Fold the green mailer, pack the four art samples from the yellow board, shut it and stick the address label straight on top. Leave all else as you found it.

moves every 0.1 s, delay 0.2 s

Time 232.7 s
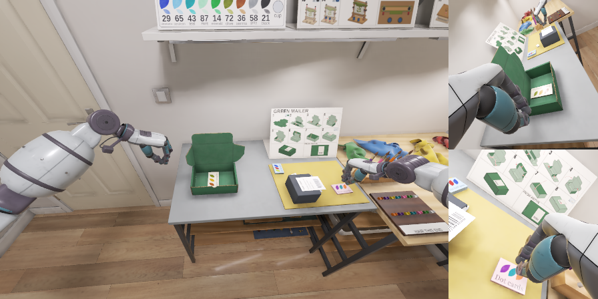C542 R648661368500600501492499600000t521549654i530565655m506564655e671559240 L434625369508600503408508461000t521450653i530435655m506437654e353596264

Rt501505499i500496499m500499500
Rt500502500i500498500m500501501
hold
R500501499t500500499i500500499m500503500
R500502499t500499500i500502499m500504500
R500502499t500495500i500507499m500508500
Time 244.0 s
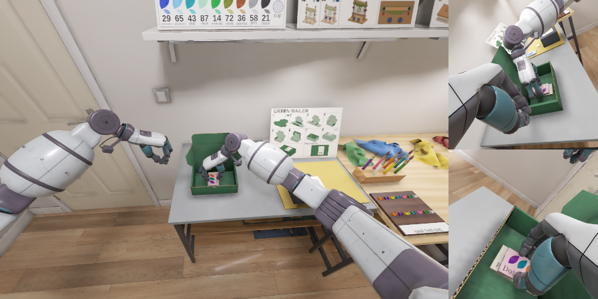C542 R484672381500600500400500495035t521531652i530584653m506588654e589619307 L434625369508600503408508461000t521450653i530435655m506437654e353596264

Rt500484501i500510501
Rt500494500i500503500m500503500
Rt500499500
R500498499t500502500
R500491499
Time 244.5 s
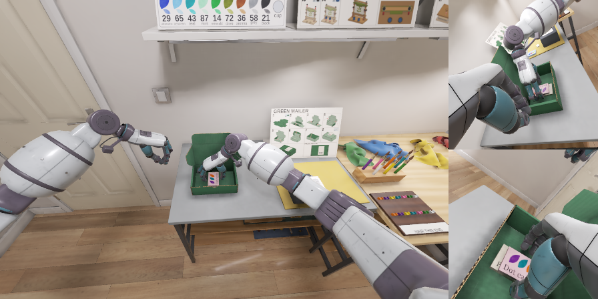C542 R484672380500600500400500495070t521512653i530602655m506602654e589619307 L434625369508600503408508461000t521450653i530435655m506437654e353596264

R500482500
R500468501
R501458499
R507455499e513483509
R515461498
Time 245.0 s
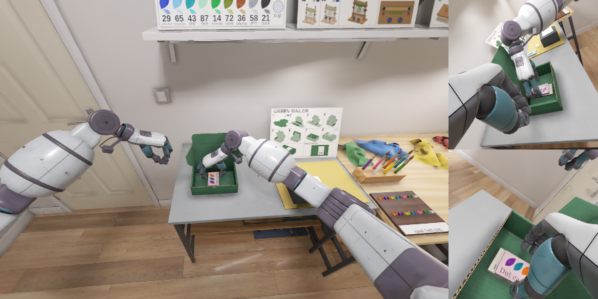C542 R484663380500600500400500495068t521514653i530602655m506602654e591616309 L434625369508600503408508461000t521450653i530435655m506437654e353596264

R530475497
R542486497499501500500i500501500
R551495496
R554499496t500499500m500501500
R556500496
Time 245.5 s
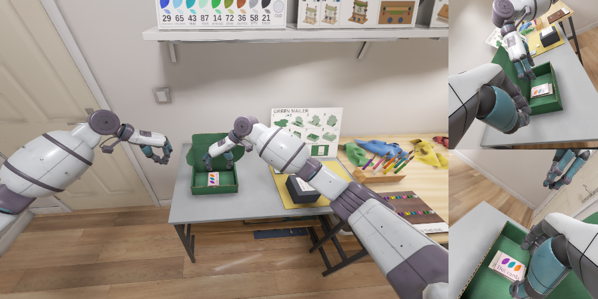C542 R498648379500600501400500496068t521514653i530602655m506602654e605610306 L434625369508600503408509461000t521450653i530435655m506437654e353597264

R556501497
R555500498500501500500
R554501500t500499500i500501500m500501500
R552500507
R550500514e519486492
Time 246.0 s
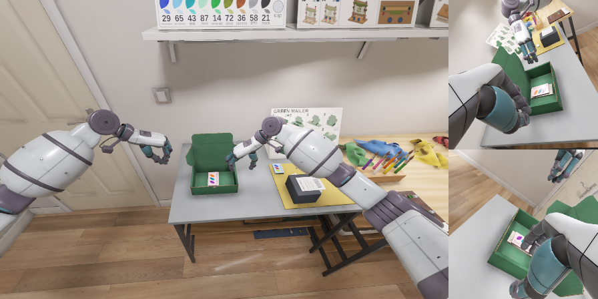C542 R526648378500600501400500497069t521513653i530603655m505603654e623607295 L434625369508600503408509461000t521450653i530435655m506437654e353596264

R547500522499501500500
R546499529
R543501533
R543500536t500499500i500501500m500501500
R542499537501501499500
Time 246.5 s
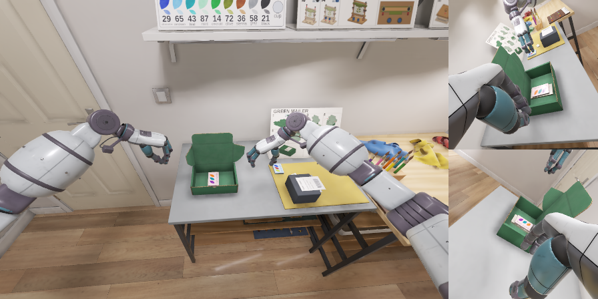C542 R551649388499600500400499497070t521513653i530603655m505603654e628602295 L434625369508600503408508461000t521450653i530435655m506437654e353597264

R543499536i500501500
R543499536t500499500
R540499534
R526499522
hold
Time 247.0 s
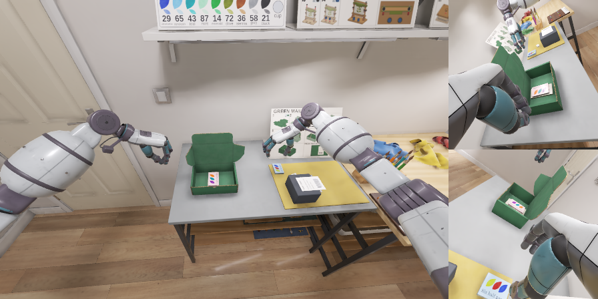C542 R572649406498600500400498498072t521512653i530604655m505604654e622596304 L434625369508600503408508461000t521450653i530435655m506437654e353596264

R500500501
hold
hold
hold
R499517491e506505492
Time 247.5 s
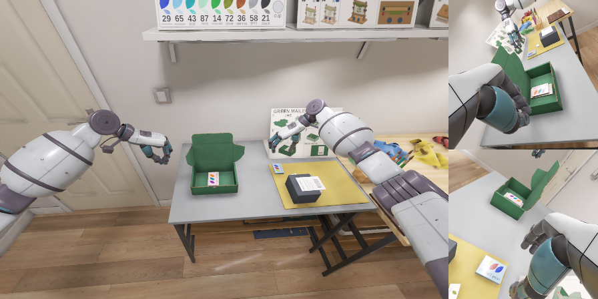C542 R577649410499600500400499498072t521512653i530604655m505604654e622595306 L434625370508600503408508461000t521450653i530435655m506437654e353597264

R498534482
R499545475
R499542478500499500500
R500538486
R499535493
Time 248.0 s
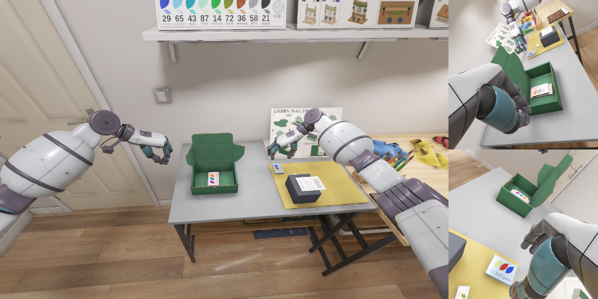C542 R576662402500600500400500498072t521512653i530604655m505604654e625601299 L434625369508600503408509461000t521450653i530435655m506437654e353597264

R500525498
R500516499
R500506501
hold
R500500500
